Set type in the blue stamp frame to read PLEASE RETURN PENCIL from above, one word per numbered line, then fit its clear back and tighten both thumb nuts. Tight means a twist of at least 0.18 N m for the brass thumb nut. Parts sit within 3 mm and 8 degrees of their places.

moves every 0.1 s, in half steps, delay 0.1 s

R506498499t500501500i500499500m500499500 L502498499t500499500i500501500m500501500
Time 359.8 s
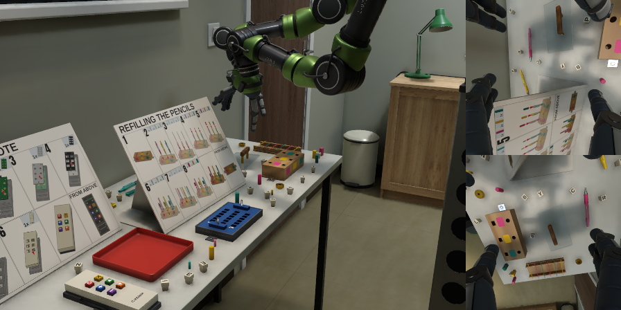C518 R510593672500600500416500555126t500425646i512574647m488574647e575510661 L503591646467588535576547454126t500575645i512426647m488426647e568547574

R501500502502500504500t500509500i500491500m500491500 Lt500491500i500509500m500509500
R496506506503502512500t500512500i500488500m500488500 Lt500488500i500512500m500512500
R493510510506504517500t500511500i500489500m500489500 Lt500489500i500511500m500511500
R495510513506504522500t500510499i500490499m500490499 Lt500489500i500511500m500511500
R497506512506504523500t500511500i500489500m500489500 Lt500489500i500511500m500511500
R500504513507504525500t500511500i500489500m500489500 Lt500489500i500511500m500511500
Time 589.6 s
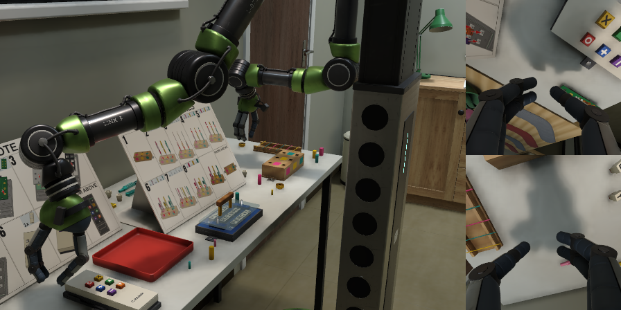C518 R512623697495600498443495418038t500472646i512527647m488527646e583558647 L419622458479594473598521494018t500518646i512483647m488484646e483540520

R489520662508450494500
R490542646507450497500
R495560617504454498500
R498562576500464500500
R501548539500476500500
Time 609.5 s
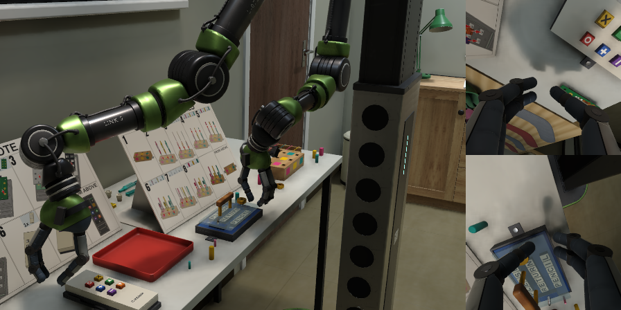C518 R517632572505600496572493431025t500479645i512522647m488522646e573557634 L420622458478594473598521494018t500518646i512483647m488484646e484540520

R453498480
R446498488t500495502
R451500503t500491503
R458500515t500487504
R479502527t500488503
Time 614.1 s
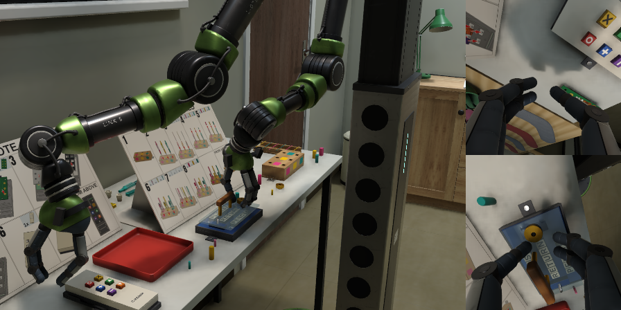C518 R506632571505600496572493431031t500473646i512522647m488522646e567556629 L419622458479594473598521494018t500518646i512483647m488484646e484541520

R508504516504468509500
R502504504507460510500
R500504500506466508500t500502500
R500502500504478505500
hold
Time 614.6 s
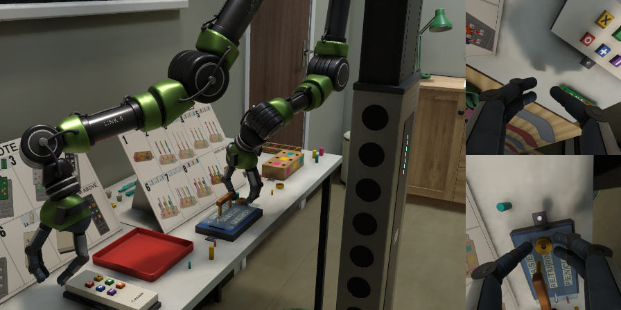C518 R507632576501600499585499447029t500476645i512522647m488522646e572557635 L420622458478594473598521494018t500518646i512483647m488484646e483540520

hold
hold
hold
R502498499500504500500t500504500i500496500m500496500
R502500499500510500500t500505500i500495500
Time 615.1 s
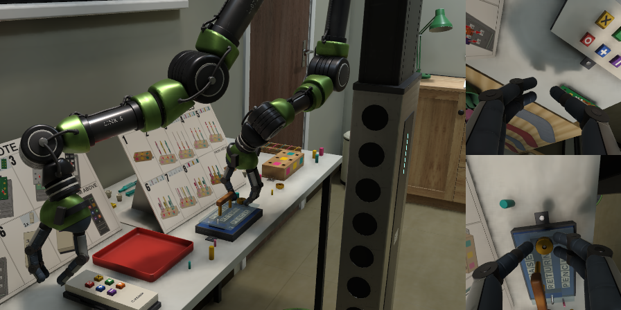C518 R507633576501600500587500451028t500477645i512522647m488522646e572557635 L420622458479594473598521494018t500518646i512483647m488484646e484540520

R503498501501524502500t500505500i500495500m500496500
R503500501501536502500t500505500i500495500m500496500
R503498501500544500500t500499500i500495500m500496500
R503498501500546500500t500501500i500499500m500499500
R503498503500548500500t500511495i500493497m500492497
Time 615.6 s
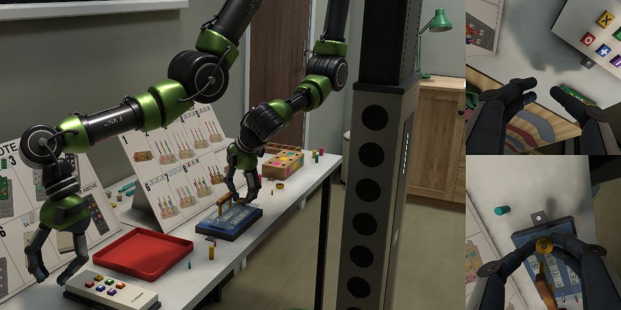C518 R507633576500600500575500434019t500480646i512516647m488518647e570557633 L419622458479594473598521494018t500518646i512483647m488484646e484540520

R503500501500548500500t500523490i500486494m500485494
R503500501500548500500t500529485i500480491m500478490
R503498501500548500500t500526486m500478490
R503498501500548500500t500525487m500477490
R503498501500548500500
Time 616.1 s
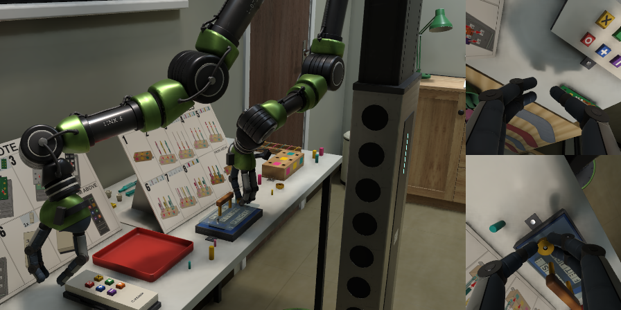C518 R508633576500600500548500412014t500485644i512514646m488517646e567555628 L419622458479594473598521494018t500518646i512483647m488484646e484540520

R502496499500548500500t500524488
R502498499500550500500
R502498499502550499500
R503498501502546499500
R503496501502534499500
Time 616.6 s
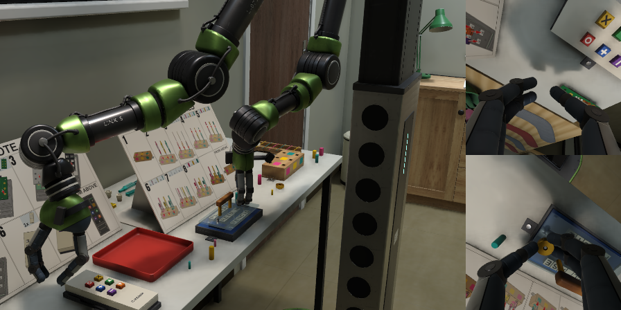C518 R508633576500600500516500401014t500484644i512513646m488518646e563554625 L419622458479594473598521494018t500518646i512483647m488484646e484540520

hold
hold
R501498502m500476489
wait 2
R500498500501496502500t500513495i500491496m500487495
R500498500499486503500t500499500i500499500m500499500
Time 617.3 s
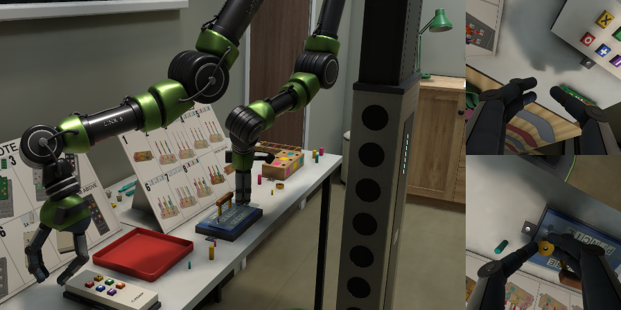C518 R508633576501600500505500400014t500485644i512513646m488518646e561553623 L420622458479594473598521494018t500518646i512483647m488484646e484540520

R500498500498456501500t500498500i500501500m500501500
R500500500498424501500t500498500i500502500m500503500
R500498500500400500500t500498500i500503500m500504500
R501500502501390502500m500503500
R500498500501388502500t500499499i500502499m500501500
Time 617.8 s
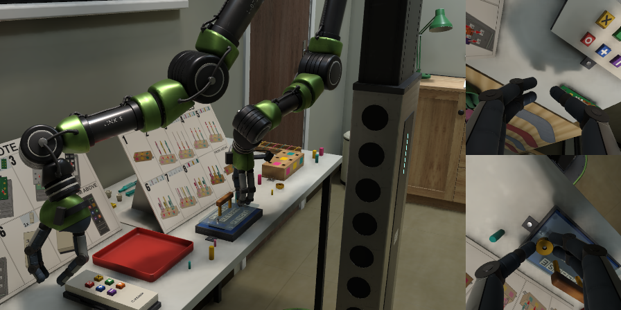C518 R508633576501600499539499408021t500481645i512516646m488521647e565555627 L419622458479594473598521494018t500518646i512483647m488484646e484540520

R503498501501394502500
R501498502499424503500
R503498501499458503500
hold
hold
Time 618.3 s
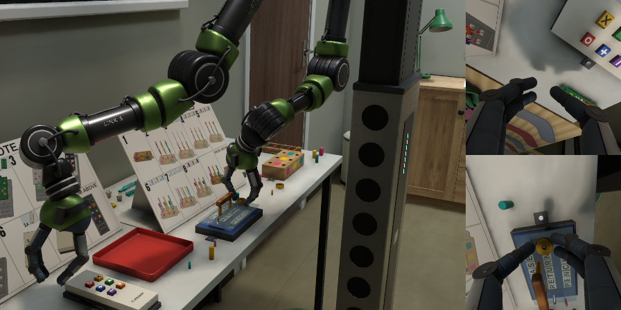C518 R507633576500600500586500449023t500480644i512518645m488522647e572557635 L420622458479594473598521494018t500518646i512483647m488484646e484540520

R503500501500500500500
hold
R503500501500504500500t500501502i500498501m500494500
R503500501500508500500
R503500501500516500500i500497501
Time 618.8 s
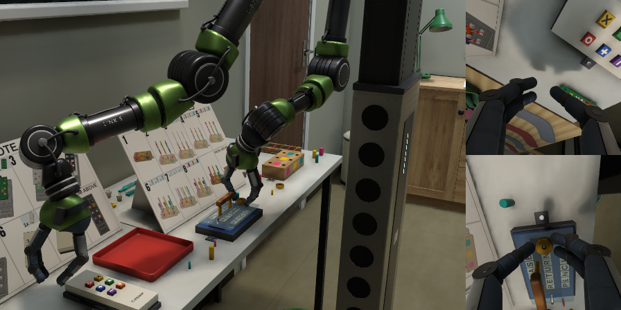C518 R507633576500600500587500451023t500480644i512518646m488521647e572557636 L419622458479594473598521494018t500518646i512483647m488484646e484540520

R503498501500528500500t500504501i500496501m500494500
R503498501500540500500t500499500i500496500m500499499
R501498502500546500500i500495500
R501500502500548500500t500507497i500496498m500493497
R501498502500548500500t500519493i500488495m500485495
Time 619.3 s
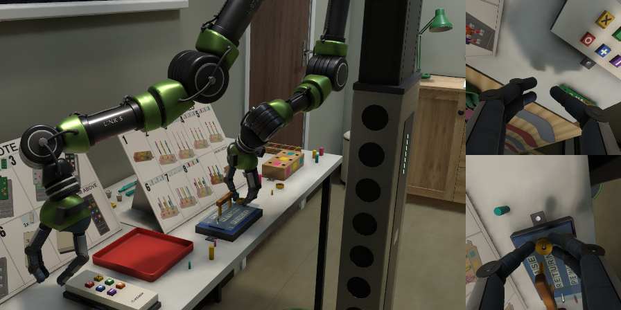C518 R507633576500600500575500434020t500479646i512514647m488518647e570557633 L420622458479594473598521494018t500518646i512483647m488484646e484540520

R501498502500548500500t500527487i500481491m500477491
R501498502500550500500t500527486i500480490m500475490
R502498499500550500500m500475489
R502498499500550500500t500525487m500474489
R499498498501544502500i500483492
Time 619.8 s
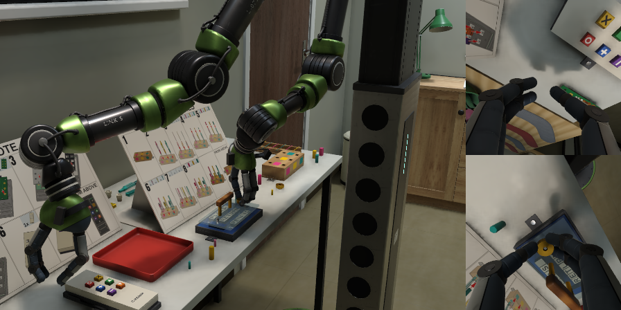C518 R508633577500600500548499412013t500484644i512511645m488518647e566555628 L419622458479594473598521494018t500518646i512483647m488484646e484540520

R497498497501534502500t500524488i500488494m500472488
R495498498501524502500
R495498498500518500500i500491496m500471487
R495498498500518500500
R495498498500518500500i500493497
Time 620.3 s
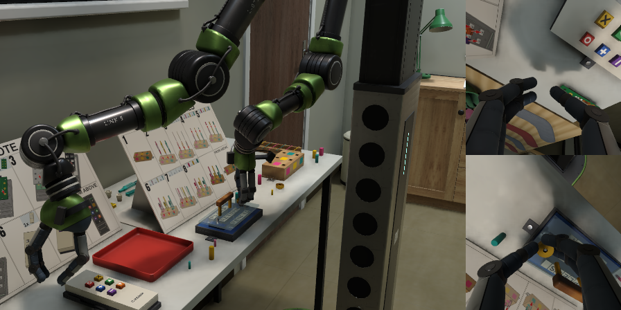C518 R509633576500600500527500404010t500485644i512505643m488519647e564554626 L420622458478594473598521494018t500518646i512483647m488484646e483540520

R495498498501518502500
R501500502500498500500
hold
Ri500495498m500470486
R500500500
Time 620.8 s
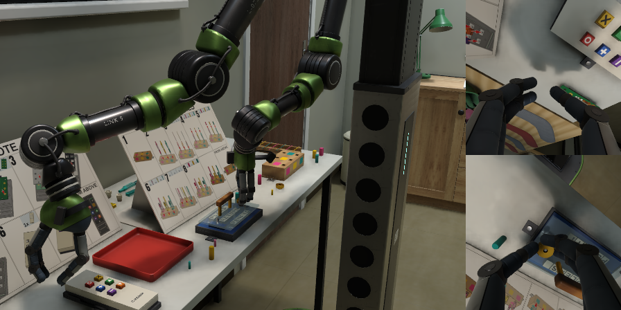C518 R509633576501600500523500403009t500485644i512504643m488519647e564554625 L420622458478594473598521494018t500518646i512483647m488484646e483540520

hold
R503498501500500500500
hold
Ri500496498m500469485
hold
Rt500520490i500497499m500473488
Rt500509496i500499499m500488496
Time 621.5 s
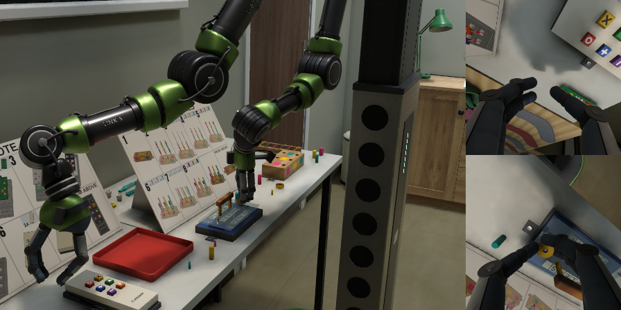C518 R509633577501600499524499403010t500485644i512505643m488519647e564554626 L419622458479594473598521494018t500518646i512483647m488484646e484540520

Rt500499500i500501500m500501500
Rt500498500i500502500m500502500
Rt500497500i500503500m500502500
Rt500496500i500504500m500503500
Rt500489501i500518502m500508500
Rt500491501i500522502m500508499
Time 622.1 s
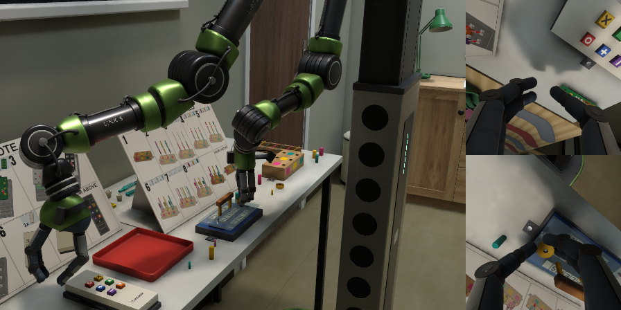C518 R509633577501600500524499403018t500481644i512508643m488523647e564554626 L419622458479594473598521494018t500518646i512483647m488484646e484540520

Ri500524502m500505499
R503500501i500510501m500500499
Rt500499501i500501501m500498500
hold
hold
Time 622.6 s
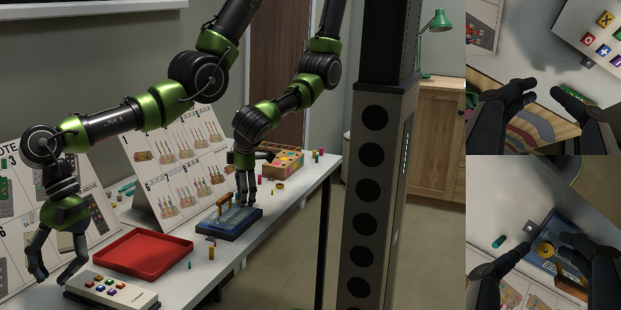C518 R509633577501600500524499403039t500473645i512529646m488528647e564554626 L419622458479594473598521494018t500518646i512483647m488484646e484540520

R503490501
R502478504
R517462527501490502500
R535452561501476502500
R558460597501464502500
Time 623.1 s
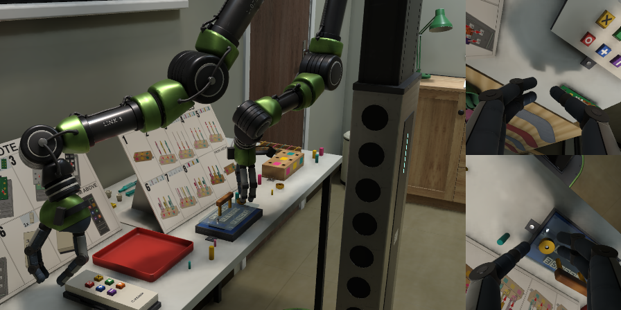C518 R510629578501600500526500403038t500472646i512527647m488527647e565555627 L419622458479594473598521494018t500518646i512483647m488484646e484540520

R571476619500456500500
R579490633500454500500
R581496637500452500500
R581498637501452502500
R579502633501454502500
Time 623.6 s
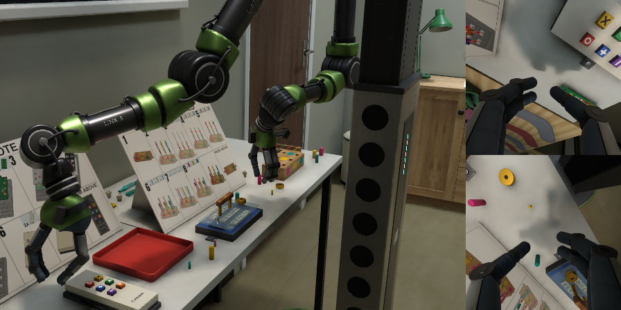C518 R524625603501600500554499416037t500472646i512527647m488527647e585558652 L420622458478594473598521494018t500518646i512483647m488484646e484540520

R572522621501456502500
R561546604501458502500
R544558570501466502500
R525554539501478502500
R511536515
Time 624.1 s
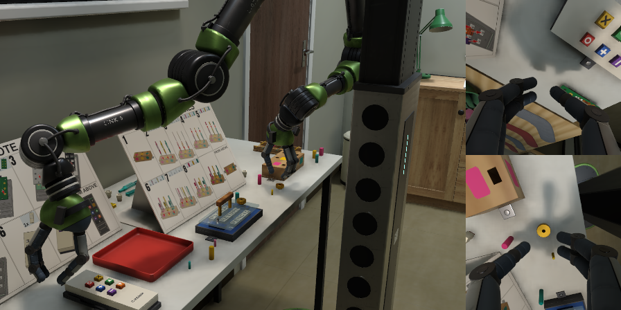C518 R537632624500600500577500436037t500472646i512527647m488527647e604552674 L420622458478594473598521494018t500518646i512483647m488484646e483540520

R504520505500496500500
hold
R503502501
hold
hold
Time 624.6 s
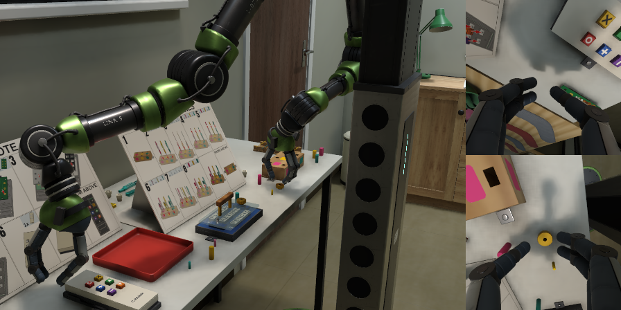C518 R537635625500600500578500438037t500472646i512527647m488527647e605551675 L419622458479594473598521494018t500518646i512483647m488484646e483540519

R503508501
R504518500
R504528500
R502530499
R503524501
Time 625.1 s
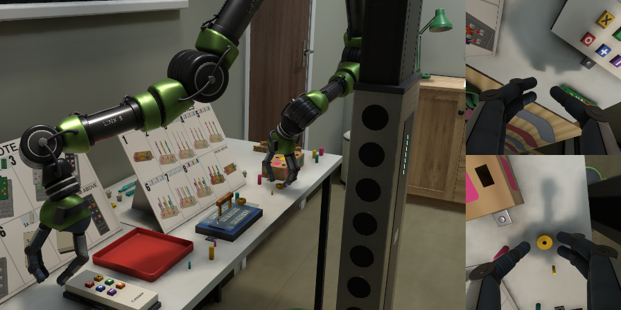C518 R537639625500600500578500438037t500472646i512527647m488527647e605551675 L419622458479594473598521494018t500518646i512483647m488484646e483540519

hold
R503504501
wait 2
Rt500505500i500495500m500495500
hold
Rt500505500i500495500m500495500
